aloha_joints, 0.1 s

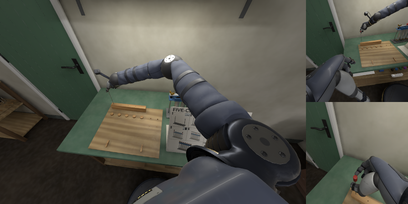R joints 93 21 -117 67 52 -37 122, 767 -105 218, 32 48 -81, 83 -56 0, 11, tips 15 29 124, 15 65 125, 7 43 74, -10 40 66, -21 39 60. L joints 1 66 21 111 107 -86 1, 400 341 332, -25 -43 -87, -87 50 0, 72, tips 15 12 123, 16 -105 124, 6 -43 74, -10 -40 66, -22 -39 60. Torso joints 759. Base. Head -35 47. Camera 115 -45 690, 56 -39 -73, -57 -82 0
[0.026, 1.149, 0.371, 1.941, 1.870, -1.502, 0.011, 0.75, 0.015, 0.012, 0.123, 0.016, -0.105, 0.124, 0.006, -0.043, 0.074, -0.010, -0.040, 0.066, -0.022, -0.039, 0.060, 1.615, 0.375, -2.040, 1.163, 0.900, -0.640, 2.136, 0.11, 0.015, 0.029, 0.124, 0.015, 0.065, 0.125, 0.007, 0.043, 0.074, -0.010, 0.040, 0.066, -0.021, 0.039, 0.060, 0.759, 0.000, 0.000, 0.000, -0.609, 0.820]

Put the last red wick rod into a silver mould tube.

[0.025, 1.149, 0.373, 1.941, 1.870, -1.502, 0.011, 0.75, 0.015, 0.012, 0.123, 0.016, -0.106, 0.124, 0.006, -0.043, 0.074, -0.010, -0.040, 0.066, -0.022, -0.039, 0.060, 1.614, 0.376, -2.040, 1.160, 0.904, -0.637, 2.129, 0.06, 0.015, 0.033, 0.124, 0.015, 0.061, 0.125, 0.007, 0.043, 0.074, -0.010, 0.040, 0.066, -0.021, 0.040, 0.059, 0.759, 0.000, 0.000, 0.000, -0.608, 0.820]
